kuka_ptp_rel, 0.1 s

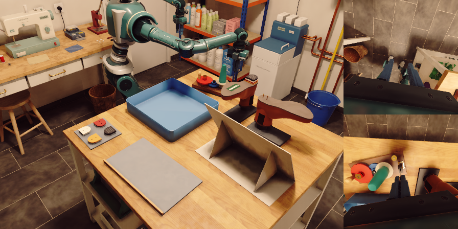R joints 68 64 -48 56 -110 103 -45, 475 -587 181, -1 0 -100, 53 -85 0, 3. L joints 103 31 -108 96 -80 78 -103, 472 121 162, 0 1 -100, 24 -97 -1, 38. Torso joints 401. Base. Camera -527 -1791 985, 35 72 -60, 90 -44 0

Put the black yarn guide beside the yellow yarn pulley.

R: PTP_REL {A1 -0.07, A2 -0.05, A3 -0.05, A4 0.03, A5 0.02, A6 -0.10, A7 0.09}
R: GRIP(0.2)
